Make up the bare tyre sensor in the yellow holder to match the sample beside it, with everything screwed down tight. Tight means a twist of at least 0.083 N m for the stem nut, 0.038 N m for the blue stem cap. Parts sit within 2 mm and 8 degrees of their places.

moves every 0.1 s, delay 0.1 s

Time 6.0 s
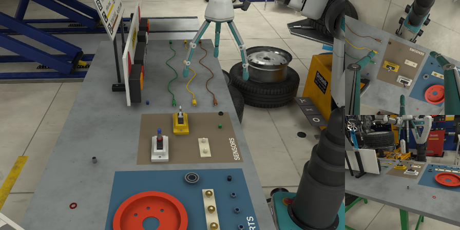C535 R529608461500600500486500401175t500404700i583548700m417548700e547560544

R501499499
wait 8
R501500499
R502504501500498500500t500506500i495497500m505497500
R503509504500495500500t500512500i490494500m510494500e504499510
R504514506500491500500t500512500i490494500m510494500e506496513
R505517508500487500500t500511500i491495500m509495500e508492515
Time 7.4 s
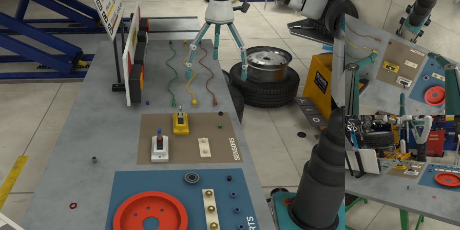C535 R529610462500600500490500401160t500414700i575543700m425543700e547560545

R506518508500485500500t500511500i490495500m510495500e508495516
R506519509500484500500t500511500i491495500m510495500e507502517
R506519509500483500500t500511500i491495500m509495500
R506520509500483500500t500511500i491494500m509494500
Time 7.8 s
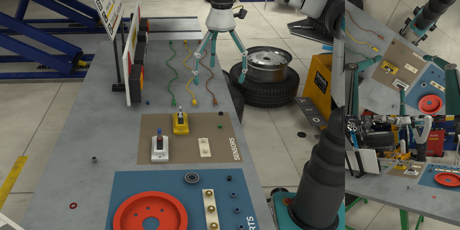C535 R531616465500600500508500400133t500428700i563537700m437537700e550558550

R505519509500483500500t500511500i491494500m509494500
R505519509500484500500t500511500i490494500m510494500
R505518509500484500500t500511500i490495500m510495500
R505519509500483500500t500511500i490495500m510494500
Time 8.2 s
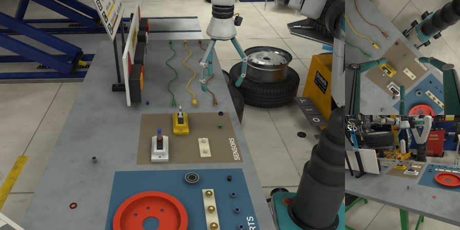C535 R533624469500600500528500404104t500443700i551529700m449529700e551563554

R505519509500483500500t500512500i490494500m510494500
R505519509501483500500t500512494i490494499m510494498
R505519509501484500500t500512482i490494488m510494487
R505518509500485500500t500512471i490494478m510494477
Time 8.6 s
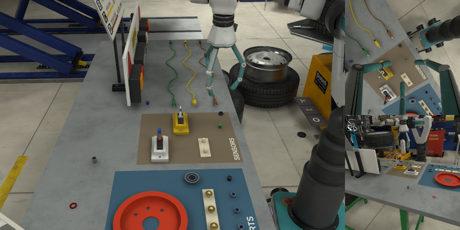C535 R534631472500600500547500412073t500459696i538522699m462522698e552568558

R505517508500488500500t500511476i490494471m510494472
R505514507500491500500t500511487i491495480m509495481
R504509504t500510496i491495490m509495491
Rt500501498i498499497m502499497
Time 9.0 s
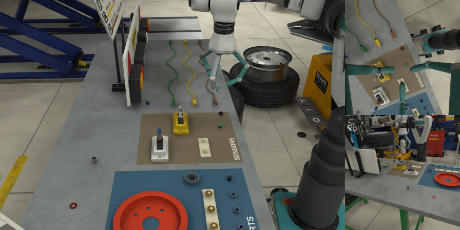C535 R536637476500600500560500420040t500475668i524514668m477513668e554572561

Rt500508495i489494495m511494495
Rt500502500i497498500m503499500
Rt500506498i494496498m506496498
Rt500498503i502501503m497501503
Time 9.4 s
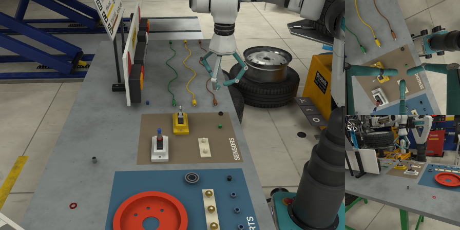C535 R536637476500600500560500420025t500481666i516509666m484509666e554572562

Rm498501502
R501498498
hold
hold
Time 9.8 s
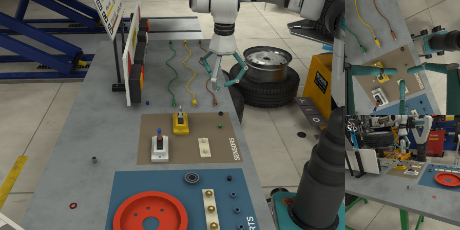C535 R536637476500600500560500420028t500480667i517510668m483510668e554572562

R501499498
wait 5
R502505502
R504512507
R508526515
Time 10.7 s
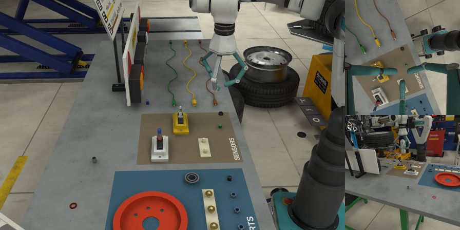C535 R536638476500600500560500420028t500480667i517510668m483510668e554572562

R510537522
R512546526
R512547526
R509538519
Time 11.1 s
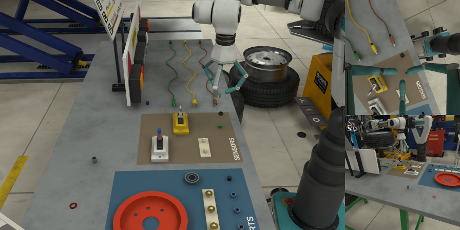C535 R539649483500600500560500420028t500480668i517510668m483510668e558579569

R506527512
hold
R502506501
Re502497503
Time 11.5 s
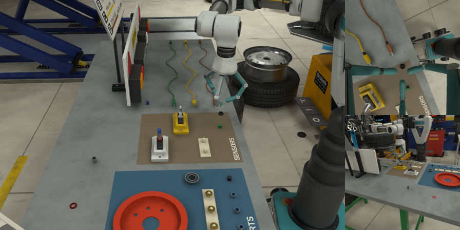C535 R541661488501600500560500420028t500480668i517510668m483510668e563585574

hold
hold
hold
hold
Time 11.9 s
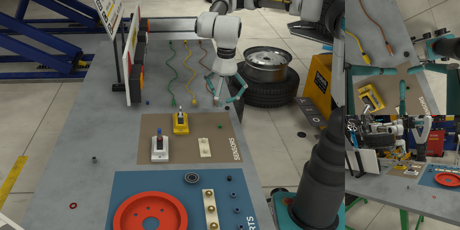C535 R541661488500600500560500420028t500480668i517510668m483510668e563584574

hold
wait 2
R504501503500517500500
R508505508500534500500
R516511518500546500500
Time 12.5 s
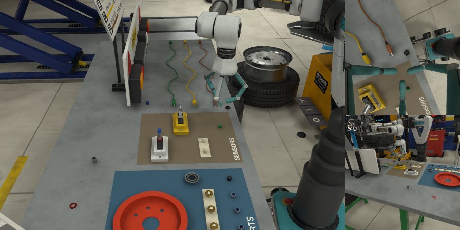C535 R541661489500600500557500418028t500480668i517510668m483510668e563584574

R521516524500546500500
R520520523500533500500
R515522516
R508519508
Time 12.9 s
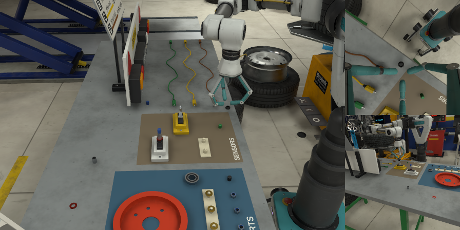C535 R547666496500600499508499400028t500480668i517510668m483510668e570588581

R504514502
R501507500
hold
hold
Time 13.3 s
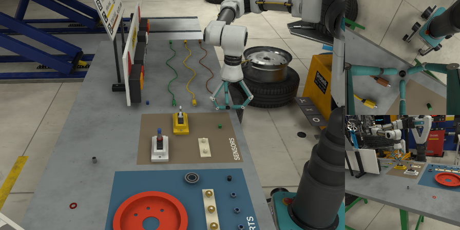C535 R549672498500600499504499400028t500480668i517510668m483510668e573591583

hold
Rt500503500i497499500m503499500
Rt500505500i495498500m504497500
Rt500505500i496497500m504497500
Rt500505500i496497500m504497500
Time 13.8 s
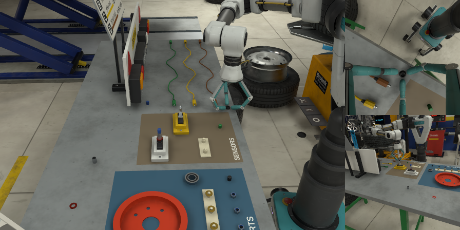C535 R549673498500600499504499400022t500482667i515509668m485509668e573591583

Rt500505500i496497500m505498500
Rt500505500i495498500m505498500
Rt500505500i499500500m501500500
Rt500501499i497499498m503499498
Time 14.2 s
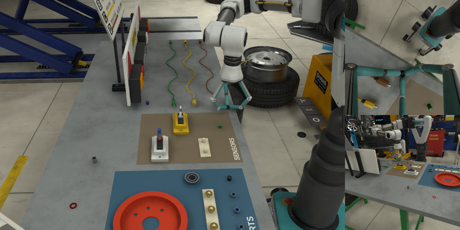C535 R549672498500600499504499400012t500489668i511506668m489506668e573591583

Rt500503497i494497496m506497496
hold
hold
Rt500502499
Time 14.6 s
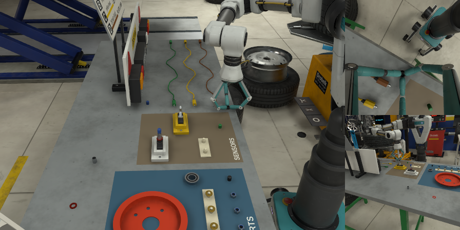C535 R549672498500600499504499400011t500490666i511506668m489506668e573591583

hold
hold
R501496499
R501492499e501493501
R501489499
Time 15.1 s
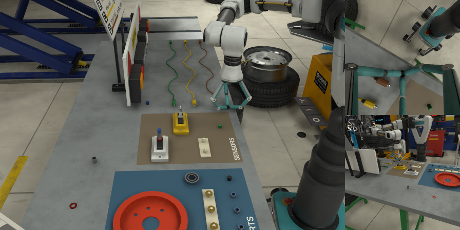C535 R549672498500600499504499400011t500490666i511506668m489506668e573591583

R501488498
R501484499
R501478499
R501465499
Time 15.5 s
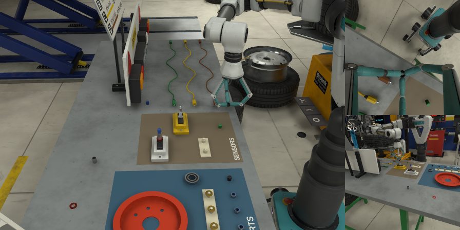C535 R549668498500600499504499400011t500490666i511506668m489506668e573588583

R500453498t500501500i493498496m507498496
R491446493
R480448487501500500500
R465459478e476479477
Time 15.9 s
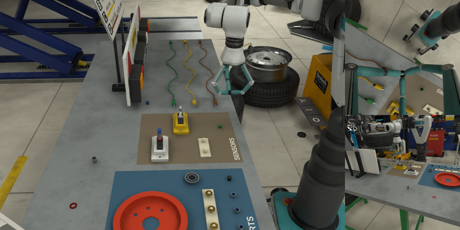C535 R548654498500600499504499400011t500489667i511506668m489506668e572582583

R454472471e471485471
R447485467e469491465
R444493466
R444498466
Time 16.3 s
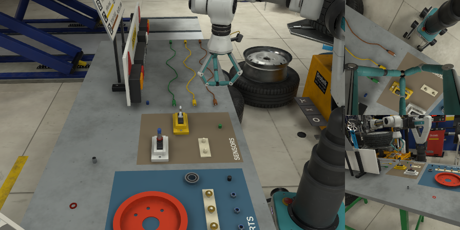C535 R534643489501600500504500400011t500489667i511506668m489506668e562576573

R445501467
R448505469
R453509472
R467512479
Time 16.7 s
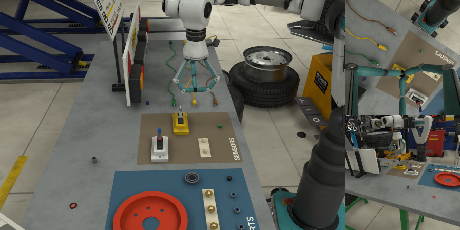C535 R514643478501600500504500400011t500489667i511506668m489506668e551575557

R481513488
R493509495
hold
hold
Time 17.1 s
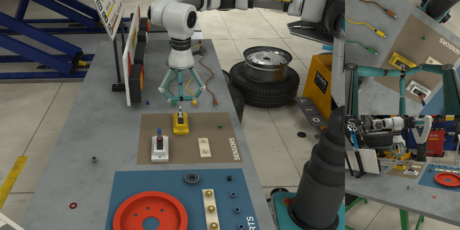C535 R504647473501600500504500400011t500489667i511506668m489506668e547578550

hold
hold
hold
Rt500501500
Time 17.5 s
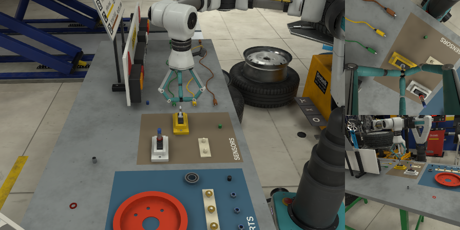C535 R504648473500600500504500400011t500489667i511506668m489506668e547578550

hold
hold
R500505498
R500510496
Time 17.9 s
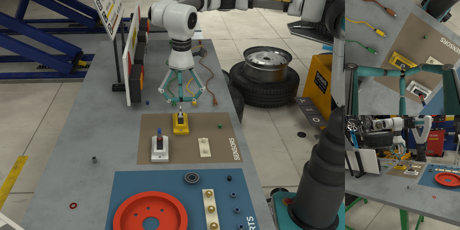C535 R504648473500600500504500400012t500489667i511506668m489506668e548578550

R500513496
R500512498
R500511499
R501511500
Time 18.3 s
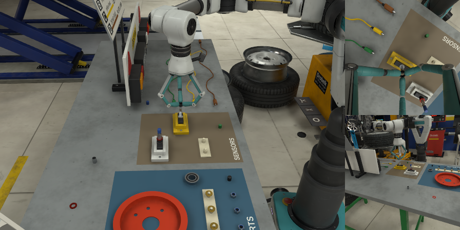C535 R504652472500600500504500400012t500489667i511506668m489506668e547580550

R501511499
R501512499
R501511499
R501511499
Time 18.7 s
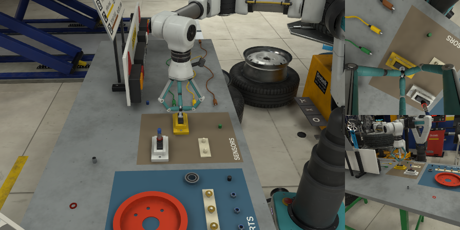C535 R504657472500600500504500400012t500489667i511506668m489506668e547582550

R501511499
R501512499
R501511499
R501510499
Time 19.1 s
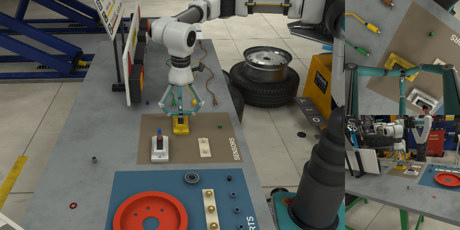C535 R504661472500600500504500400012t500489667i511506668m489506668e547584550

hold
hold
hold
Rt500501500i495499497m505499497
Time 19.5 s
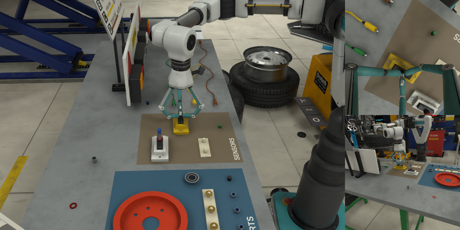C535 R504663472500600500504500400012t500489667i511506668m489506668e547586550

Rt500501500i498500499m502500499
Rt500499500i501500500m499500500
Rt500498500i501501500m499501500
R500497499t500497500i502501500m498501500
R500494499t500497500i503502500m497501500
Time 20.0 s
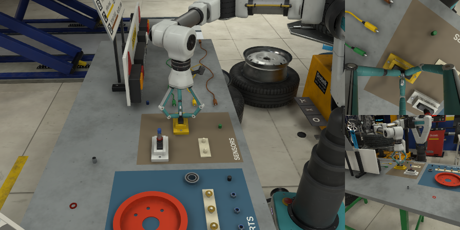C535 R504663472500600500504500400013t500488667i511506668m488507668e547586550

R501491499t500494500i505503500m495503500
R501489499i504502500m496502500
R501484499
R501478499
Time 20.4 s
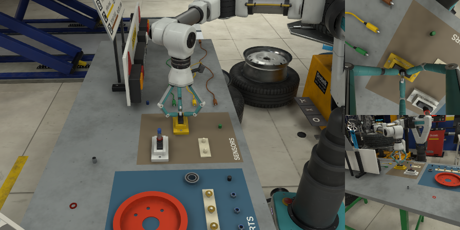C535 R504661472500600500504500400025t500482668i516509668m484509668e547585550

R501470498
R501465499
R501466499
R501473499
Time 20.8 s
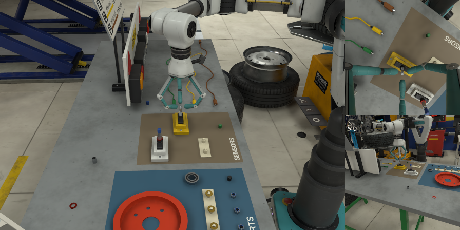C535 R504652472500600500504500400026t500481668i517510668m483510668e547580550

R501483499
hold
hold
hold
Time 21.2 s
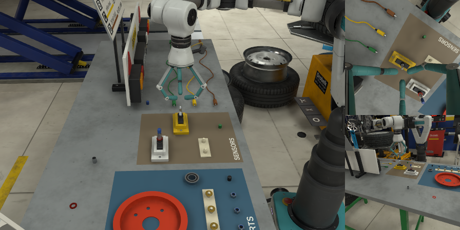C535 R504645472500600500504500400026t500481668i517510668m483510668e547577550

hold
B501506502
B502515505
B504527507
B505538510
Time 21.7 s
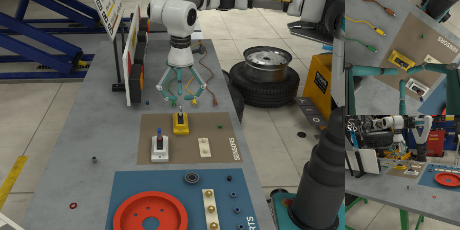C535 R503645470500600499504499400026t500481668i517510668m483510668e546577546

B506548514
B507555516
B508560518
B509564519
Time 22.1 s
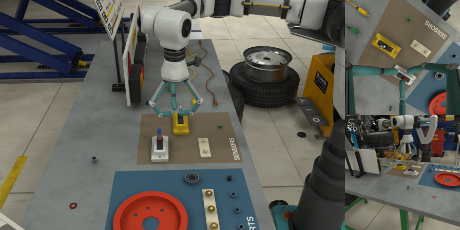C535 R498645445500600500508500400026t500481668i517510668m483510668e537577522

B509566520
B509568520
B508567520
B508564519
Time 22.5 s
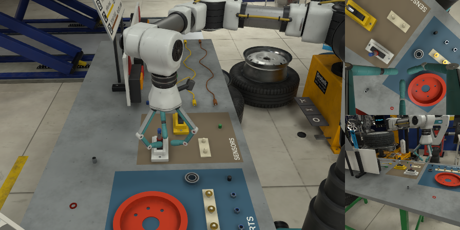C535 R492645409500600500514500401026t500481668i517510668m483510668e527577490

B508558518
B507551515
B506543513
B504534510
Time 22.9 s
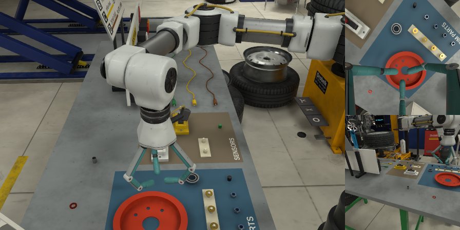C535 R488645377500600501519501402026t500481668i517510668m483510668e519577461

B503523507
B502512504
hold
hold
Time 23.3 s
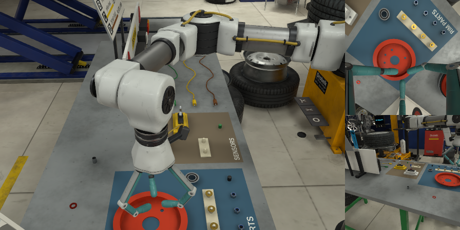C535 R487645363500600501521501402026t500481668i517510668m483510668e516577448

hold
hold
R501499497
hold
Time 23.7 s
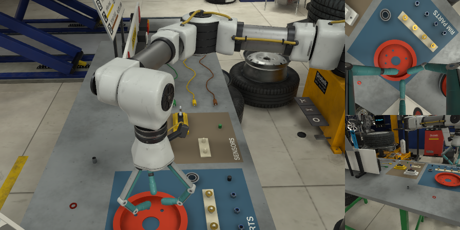C535 R487645365500600500521500402026t500481668i517510668m483510668e516577448

hold
hold
hold
R500499499
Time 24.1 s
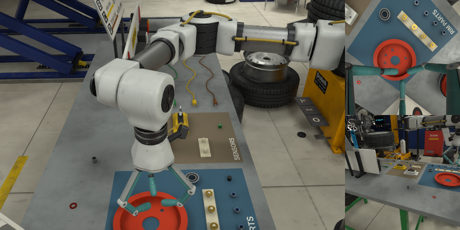C535 R487645364500600500521500402026t500481668i517510668m483510668e516577447

R495499501
R488499505
R476499511
R464499516
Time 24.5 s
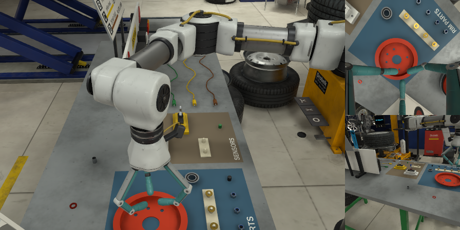C535 R484645365500600500521500402026t500481668i517510668m483510668e516577448

R454499520
R447499523
R444499524
R444499524
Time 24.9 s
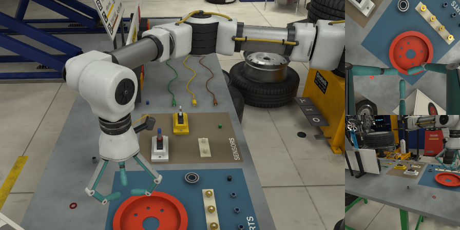C535 R468645372501600500521500402026t500481668i517510668m483510668e516577447

R444500524
R445503524
R445509524
R449517522
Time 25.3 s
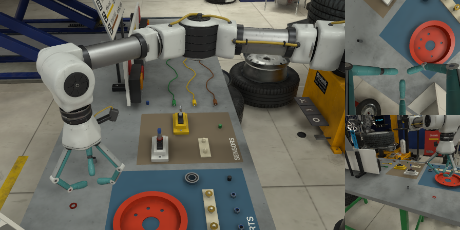C535 R447646381501600500521499402026t500481668i517510668m483510668e515577441

R461528516
R475536510
R489534505
R496525502
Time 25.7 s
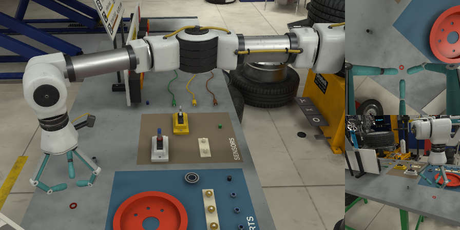C535 R434656387501600500521500402026t500481668i517510668m483510668e513580429

R500513500
hold
hold
hold
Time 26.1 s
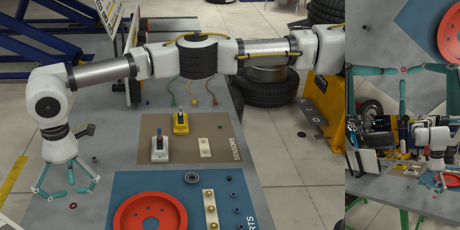C535 R433661388500600500521500402026t500481668i517510668m483510668e513584428

hold
hold
hold
R503498499
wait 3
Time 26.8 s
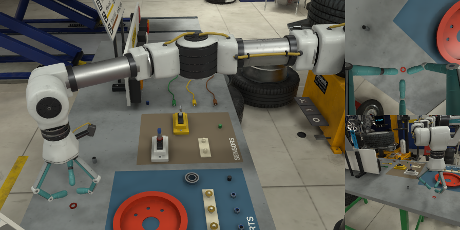C535 R433661388500600500521500402026t500481668i517510668m483510668e513584429

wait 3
R501505498
R500513497
R500523495
R499527494
R500524496
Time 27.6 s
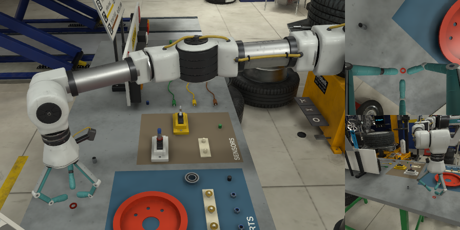C535 R433665387500600500521500402026t500481668i517510668m483510668e513586426

R501517498
hold
hold
hold
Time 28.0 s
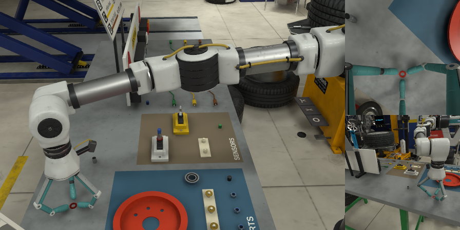C535 R432672386500600500521500402026t500481668i517510668m483510668e514590423

Rt500503500i497499500m503499500
Rt500505500i495498500m505498500
Rt500505500i495497500m505498500
Rt500505500i496497500m504497500
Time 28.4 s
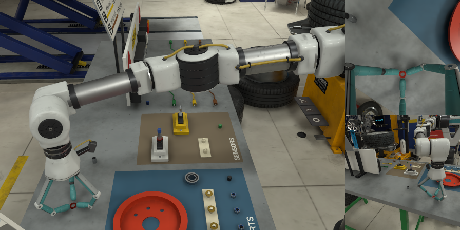C535 R432672386500600500521500402018t500485668i513508668m487508668e514590423

Rt500505500i496497500m504497500
Rt500505500i495497500m504497500
Rt500505500i495498500m505497500
Rt500505500i495497500m505497500
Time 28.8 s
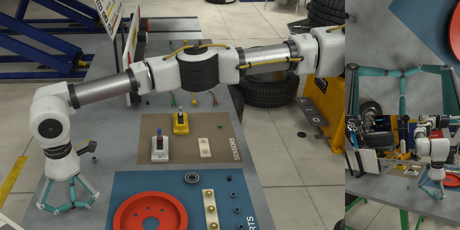C535 R432672386500600500521500402006t500491668i508504668m492505668e514590423

Rt500505500i495497500m505498500
Rt500501499i499499499m502499499
Rt500503498i496498497m504498497
R502499499t500504498i496497497
Rm504498498
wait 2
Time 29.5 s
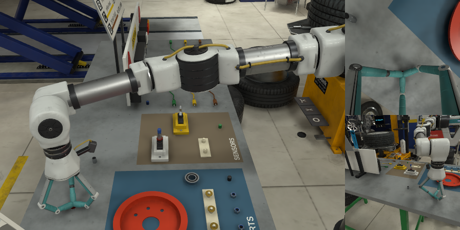C535 R432673386500600500521500402000t500495668i505503668m495503668e514590423

Rt500503498
Rt500499499i500500499m500500499
Rt500491499i506503499m494504499
Rt500487500i511506500m489506500
Rt500488500i510506500m490506500
hold
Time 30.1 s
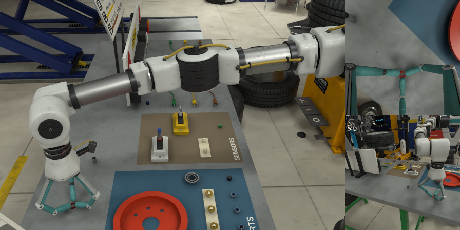C535 R432673386500600500521500402018t500484667i513507668m487507668e514590423

Rt500498500
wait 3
R502499499
R502500499
R501501499
R501501499
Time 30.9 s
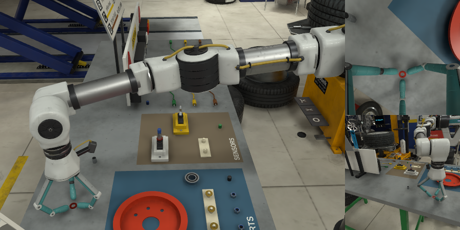C535 R432673386500600500521500402026t500480667i516510667m483510667e514590423

hold
R502500499
hold
hold
Rt500504500i496497500m504498500
